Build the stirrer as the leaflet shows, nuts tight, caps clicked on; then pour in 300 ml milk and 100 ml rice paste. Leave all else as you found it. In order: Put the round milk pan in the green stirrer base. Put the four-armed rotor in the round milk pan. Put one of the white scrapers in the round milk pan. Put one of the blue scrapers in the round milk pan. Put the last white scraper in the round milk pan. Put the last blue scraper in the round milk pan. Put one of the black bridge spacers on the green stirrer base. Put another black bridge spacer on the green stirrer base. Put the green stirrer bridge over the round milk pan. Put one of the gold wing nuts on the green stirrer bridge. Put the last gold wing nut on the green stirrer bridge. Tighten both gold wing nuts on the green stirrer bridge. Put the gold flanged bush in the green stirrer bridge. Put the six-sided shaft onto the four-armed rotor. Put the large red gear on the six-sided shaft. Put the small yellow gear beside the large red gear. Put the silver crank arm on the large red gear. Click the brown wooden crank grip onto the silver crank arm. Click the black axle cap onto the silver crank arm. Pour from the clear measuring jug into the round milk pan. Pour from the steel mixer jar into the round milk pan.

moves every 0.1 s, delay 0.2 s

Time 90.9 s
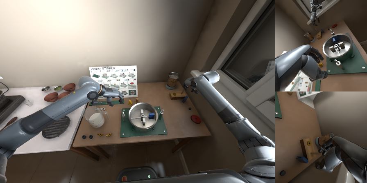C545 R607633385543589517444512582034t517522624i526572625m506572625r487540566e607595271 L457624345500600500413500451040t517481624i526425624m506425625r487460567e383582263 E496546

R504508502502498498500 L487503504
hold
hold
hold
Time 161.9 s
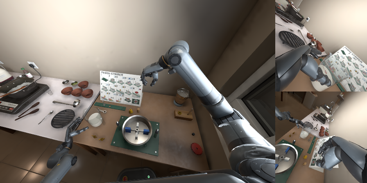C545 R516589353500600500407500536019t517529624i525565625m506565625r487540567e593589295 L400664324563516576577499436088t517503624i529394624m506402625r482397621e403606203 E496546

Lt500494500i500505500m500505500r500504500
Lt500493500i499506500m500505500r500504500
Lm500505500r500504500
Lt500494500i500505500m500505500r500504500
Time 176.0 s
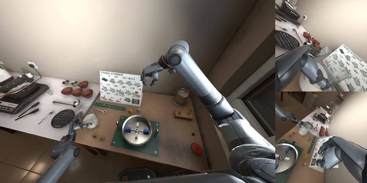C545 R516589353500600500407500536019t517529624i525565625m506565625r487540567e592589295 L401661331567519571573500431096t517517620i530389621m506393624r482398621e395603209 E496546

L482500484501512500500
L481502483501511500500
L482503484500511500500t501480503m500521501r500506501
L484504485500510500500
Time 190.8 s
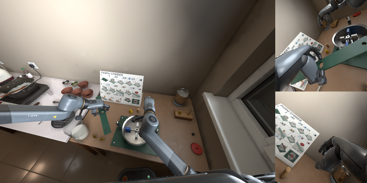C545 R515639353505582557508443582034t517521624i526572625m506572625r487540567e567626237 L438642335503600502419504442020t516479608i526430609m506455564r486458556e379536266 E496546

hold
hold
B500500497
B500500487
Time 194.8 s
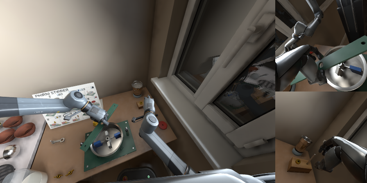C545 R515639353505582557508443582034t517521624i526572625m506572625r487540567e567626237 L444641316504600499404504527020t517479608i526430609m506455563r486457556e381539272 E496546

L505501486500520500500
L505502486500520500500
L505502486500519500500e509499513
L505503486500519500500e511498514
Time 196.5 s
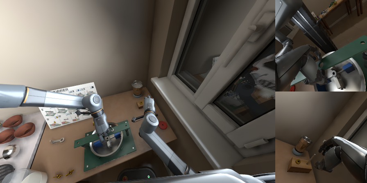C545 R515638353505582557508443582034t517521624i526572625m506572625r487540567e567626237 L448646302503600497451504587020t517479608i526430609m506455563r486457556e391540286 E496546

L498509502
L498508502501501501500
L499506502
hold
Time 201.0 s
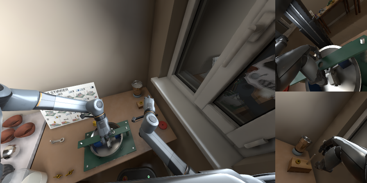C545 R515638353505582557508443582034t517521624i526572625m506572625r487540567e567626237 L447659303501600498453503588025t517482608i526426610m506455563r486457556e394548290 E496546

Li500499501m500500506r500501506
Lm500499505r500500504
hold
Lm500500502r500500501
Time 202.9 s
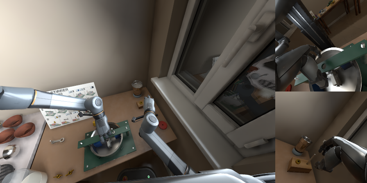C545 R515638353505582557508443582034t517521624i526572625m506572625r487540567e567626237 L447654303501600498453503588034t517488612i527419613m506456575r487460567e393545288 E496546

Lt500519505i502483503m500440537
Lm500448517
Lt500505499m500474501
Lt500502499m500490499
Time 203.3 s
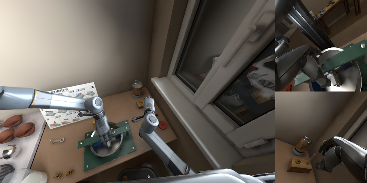C545 R515638353505582557508443582034t517521624i526572625m506572625r487540567e567626237 L447654303501600498453503588090t517510623i529394624m506411626r487460567e393545288 E496546

hold
R500498500e500496500 L500497500e501496501
R500491500e500489500 L500491500e501489501
R500483500e500482500 L500483500e500482500
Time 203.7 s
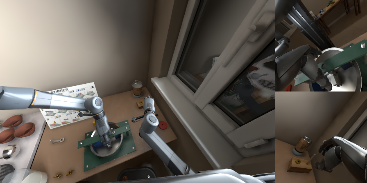C545 R515638353505582557508443582034t517521624i526572625m506572625r487540567e567626237 L447654303501600498453503588096t517512622i529395624m506394625r487460567e393545289 E496546

R500478499e500479500 L500478500e499479499
R500478499e500479500 L500478499e499479499
R500483500e500481500 L500483499e500482501
R500491500e500489500 L500491500e501490501
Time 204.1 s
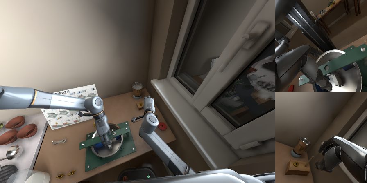C545 R515638353505582557508443582034t517521624i526572625m506572625r487540567e566626237 L447654303501600498453503588096t517513622i529395624m506393625r487460567e393544288 E496546

Le501497501
hold
hold
hold
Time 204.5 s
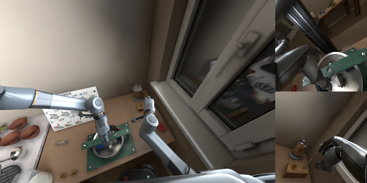C545 R515639353505582557508443582034t517521624i526572625m506572625r487540567e567626237 L447654303501600498453503588096t517513622i529395624m506393625r487460567e393545289 E496546

R501495501497499500500 L500489500t500493502i500502501m500501500
R501490501494496500500t500499500i500502500m500502500 L500477500t500486502i499507501m500507500
R501482501489494501500t500495500i500505500m500505500 L501462500t500482502i499511501m500512500
R501477501485492501500 L501454499i499511500m500511500
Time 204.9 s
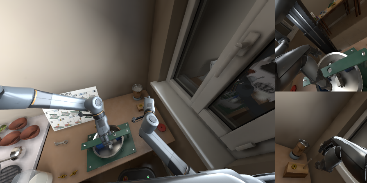C545 R515638353505584554507445583034t517521624i526572625m506572625r487540567e567626238 L447651303502600498453503588096t517509623i529397624m506394625r487460567e392542287 E496546

R500474502483490500500 L500459499t500489500i499510500m500511500
R500474502483490499500 L500471499t500488500i499510500m500512500
R500475502483490499500 L500485500t500485500i499510500m500512500
R499475503483490498500 Li499509500m500512500
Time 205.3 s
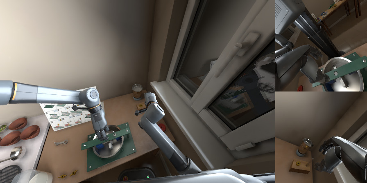C545 R515628354499594535496465593044t517517624i526577625m506577625r487540567e566626249 L447634303501600498452502588066t517492624i527411625m506408625r487460567e388533281 E496546

R499474503483490498500e497490546 Lt500498500i499510500m500512500
R499476502484490497500e506485548 Lt500498500i500505500m500505500
R500481501488493497500e505486538 Li499506500m500506500
R501487500492496498500 Lt500497499i500503499m500502499
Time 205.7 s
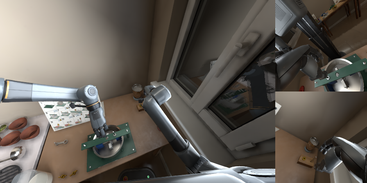C545 R515618354498599511481489598044t517516624i526577625m506577625r487540567e566622267 L447632303501600498452503588041t517481624i526423625m506424625r487460567e388532280 E496546

R500493500495498500500 Lt501489497i499507498m500507498r500500498
R500497500498499500500 Lt500498499i500503499m500502499r500501500
R500500500 Lt500494499i500504499m500503499r500500499
Lt499505501i500498501m500498501r500500501
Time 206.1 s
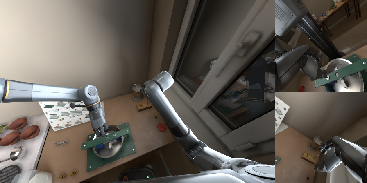C545 R515613353500600500476500597044t517516624i526577625m506577625r487540567e565619273 L447632303501600498452503588032t517477623i526428624m506428624r487460566e388532280 E496546

hold
Lt500505501
hold
L500499501
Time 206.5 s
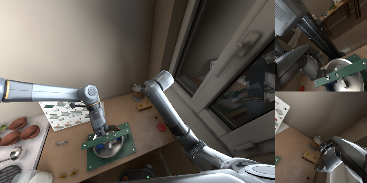C545 R515613354500600500475500597044t517516624i526577625m506577625r487540567e565619273 L447632303501600498452503588032t516477623i526429625m506428624r487460566e388532280 E496546

hold
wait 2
L501500500500500499500
L504499501500499498500
L508498503501498495500
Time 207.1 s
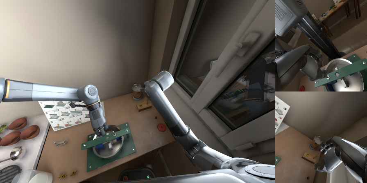C545 R516613354500600500475500597044t517516624i526577625m506577625r487540567e565619273 L447631303502600498452503588034t517478623i526428625m506428624r487460566e388533281 E496546

L513497506502497492500
L518494509502495489500
L523491514503493485500
L525488519504490483500
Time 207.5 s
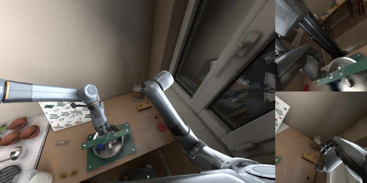C545 R516613354500600500475500597044t517516624i526577625m506577625r487540567e565619273 L452630305511599500450506586034t517479623i526428625m506428624r487460566e387534280 E496546

L525485524506488481500
L524480530507486479500e489515488
L520475536508483478500e487518484
L512471543510481477500e487517482
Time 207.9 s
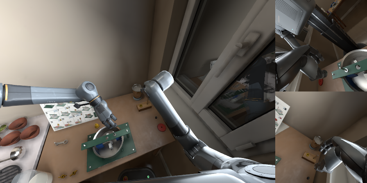C545 R516613354500600500475500597044t517516624i526577625m506577625r487540567e565619273 L464625315535593510440514578034t517479623i526428625m506428624r487460567e384539276 E496546

L502468550511478478500e488515482
L490466555512474479500e488514479
L476465558513471481500e488514476
L462466558513469484500e488513473
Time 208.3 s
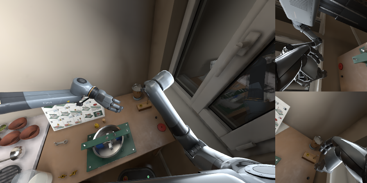C545 R515614354500600500475500597044t517516624i526577625m506577625r487540567e565619273 L469611335556575536425526561034t517479623i526428625m506428624r487460567e379546269 E496546

L447468556512468487500e488509471
L436474552510466490500
L436487544507465493500
L453513530499468498500
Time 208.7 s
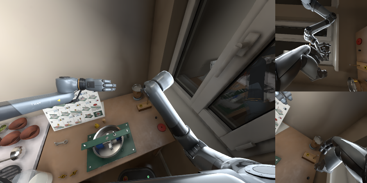C545 R516613354500600500475500597044t517516624i526577625m506577625r487540567e565619274 L450596361545554571411537528034t517479623i526428625m506428624r487460567e374549258 E496546

L480542512490474502500
L503560495482480504500
L512563483478486506500
L509555478477490508500e502525496
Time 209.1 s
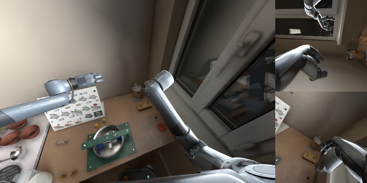C545 R516613354500600500475500597044t517516624i526577625m506577625r487540567e565619274 L433602372516556581408539492034t517479623i526428625m506428624r487460567e373555254 E496546

L498541480478492510500e502520496
L486524484479494510500e502515497
L473507492481494510500e501507499
L469496493482496509500e501504500
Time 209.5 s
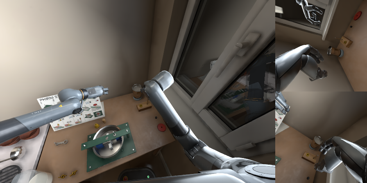C545 R515613354500600500475500597044t517516624i526577625m506577625r487540567e565619273 L433628362494582557409518464034t517479623i526428625m506428624r487460567e374567252 E496546

L471489490482499507500e501504500
L477485484482503504500e501503501
R500500499 L482481480483506501500e500502499
L487479477485508499500e500503498
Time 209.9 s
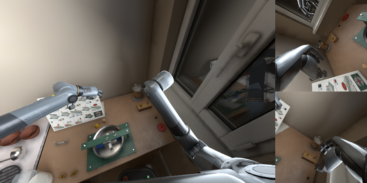C545 R516613354500600500475500597044t517516624i526577625m506577625r487540567e565619273 L422627358483592536409499458034t517479623i526428625m506428624r487460567e374568251 E496546

L491477475486510498500e501504500
L493476474487512497500e501503501
L494476475489513496500e500501499
L495476477491513495500e500501500
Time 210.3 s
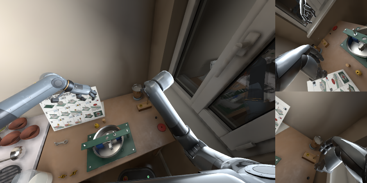C545 R515613354500600500475500597044t517516624i526577625m506577625r487540567e565619274 L416618347487598516405492470034t517479623i526428625m506428624r487460567e374569250 E496546

L496477478493513495500e500501499
L496480480495512495500e501503501
L497482483496511496500e501503501
L497485486497509496500e500500500
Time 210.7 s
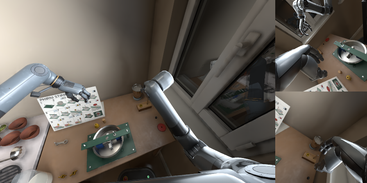C545 R515613353500600500475500597044t517516624i526577625m506577625r487540567e565619273 L414608336496600505401496490034t517479623i526428625m506428624r487460567e374570250 E496546

L497488489497507497500e500499501
L498491492498505498500e500499501
L499495496499503499500e501502502
Le501502502
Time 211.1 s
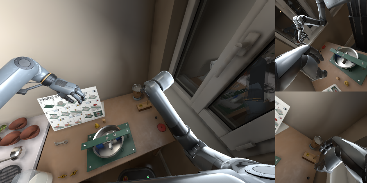C545 R515613354500600500475500597044t517516624i526577625m506577625r487540567e565619274 L413602330502600501400502504034t517479623i526428625m506428624r487460567e374570249 E496546

hold
hold
hold
hold
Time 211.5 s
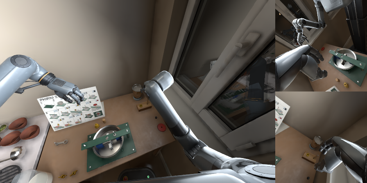C545 R515613353500600500475500597044t517516624i526577625m506577625r487540567e565619273 L413600329503600500400503507034t517479623i526428625m506428624r487460567e374571249 E496546

hold
B499500503
B496500513
B492500528
R498499498 L499499497 B488500544
B485499556
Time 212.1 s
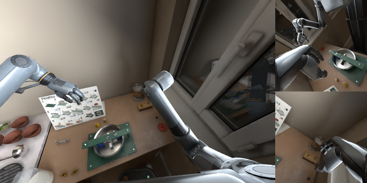C545 R515614353500600499475500597044t517516624i526577625m506577625r487540567e565619272 L413601328503600500400503507034t517479623i526428625m506428624r487460567e374571250 E496546

L498499496 B482499565
L498500498 B480499570
R500499500 L500500499 B479499573
B478498575
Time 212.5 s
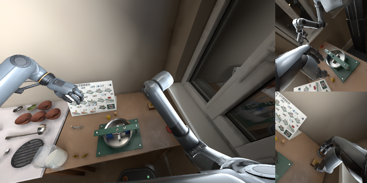C545 R515613353500600500475500597044t517516624i526577625m506577625r487540567e565619273 L413600328503600500400503507034t517479623i526428625m506428624r487460567e375571249 E496546

B479498573
B481499566
B483499556
R502501501 B486499546
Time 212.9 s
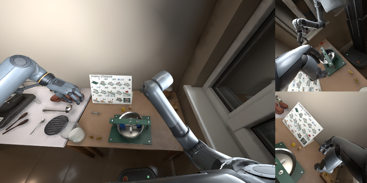C545 R515613354500600500475500597044t517516624i526577625m506577625r487540567e566619273 L413600328503600500400503507034t517479623i526428625m506428624r487460567e375571253 E496546

L503500502 B490499534
R503501501 B495500519
hold
R502501502 L502501503
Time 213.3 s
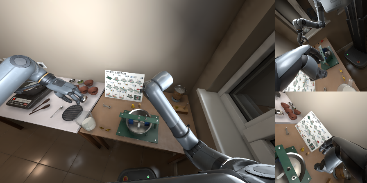C545 R515613354500600500475500597044t517516624i526577625m506577625r487540567e565619274 L413600328504600500400503507034t517479623i526428625m506428624r487460567e375571250 E496546

hold
hold
hold
hold
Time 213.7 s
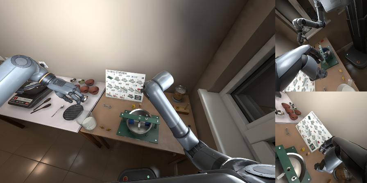C545 R515613353500600500475500597044t517516624i526577625m506577625r487540567e565619273 L413601328503600500400503507034t517479623i526428625m506428624r487460567e374571249 E496546

hold
hold
L504503503500497500500
L508506505500494500500
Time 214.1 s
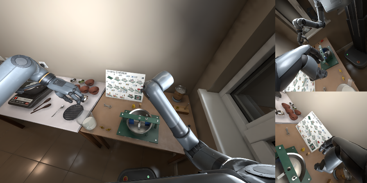C545 R516613354500600500475500597044t517516624i526577625m506577625r487540567e565619274 L413601329503600500400503507034t517479623i526428625m506428624r487460567e375571249 E496546

L513512509500489500500
L518518513500484500500
L521522515500482499500
L522524515500481499500
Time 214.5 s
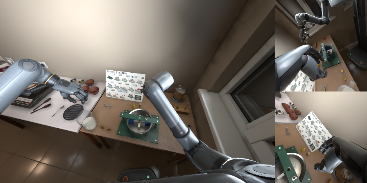C545 R515613354500600500475500597044t517516624i526577625m506577625r487540567e565619274 L418606332503600500400503491034t517479623i526428625m506428624r487460567e375574249 E496546

L522526513501481500500
L521528512501480500500
L519529511501480499500
L518530510501480499500
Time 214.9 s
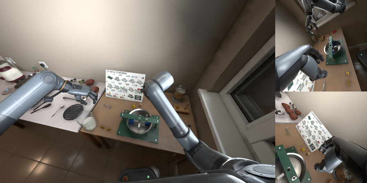C545 R515613353500600500475500597044t517516624i526577625m506577625r487540567e565619273 L426615338503600501406503467034t517479623i526428625m506428624r487460567e376577248 E496546

L516532508500480500500
L515533506500480500500
L513534504501480500500
L511535502501480500500
